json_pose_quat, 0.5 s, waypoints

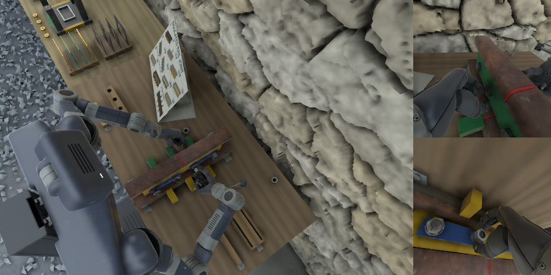R 417 -19 83, -3 100 -8, -27 -9 -96, 35, tips 15 22 124, 24 72 125, 6 72 125, -10 40 63, -21 39 56. L 399 102 88, 1 -71 -71, -100 0 0, 9, tips 15 -30 124, 15 -64 126, 6 -43 74, -10 -40 66, -21 -39 60. Base. Camera 178 -297 1286, 27 30 -91, 83 -55 7
{"right": {"position": [0.417, -0.019, 0.083], "rotation": [0.670, -0.729, 0.091, 0.105], "gripper": 0.035, "thumb": [0.015, 0.022, 0.124], "index": [0.024, 0.072, 0.125], "middle": [0.006, 0.072, 0.125], "ring": [-0.010, 0.040, 0.063], "little": [-0.021, 0.039, 0.056]}, "left": {"position": [0.399, 0.102, 0.088], "rotation": [0.268, 0.655, -0.653, 0.272], "gripper": 0.009, "thumb": [0.015, -0.030, 0.124], "index": [0.015, -0.064, 0.126], "middle": [0.006, -0.043, 0.074], "ring": [-0.010, -0.040, 0.066], "little": [-0.021, -0.039, 0.060]}, "base": [0.000, 0.000, 0.000]}

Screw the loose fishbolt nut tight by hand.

{"right": {"position": [0.415, -0.014, 0.086], "rotation": [0.643, -0.765, 0.024, 0.028], "gripper": 0.036, "thumb": [0.014, 0.021, 0.124], "middle": [0.007, 0.073, 0.125], "ring": [-0.010, 0.041, 0.066], "little": [-0.021, 0.039, 0.059]}, "left": {"position": [0.399, 0.099, 0.088], "rotation": [0.270, 0.653, -0.653, 0.272], "gripper": 0.011, "thumb": [0.015, -0.030, 0.125], "index": [0.014, -0.067, 0.127], "middle": [0.006, -0.043, 0.075], "ring": [-0.010, -0.040, 0.067], "little": [-0.021, -0.038, 0.059]}}
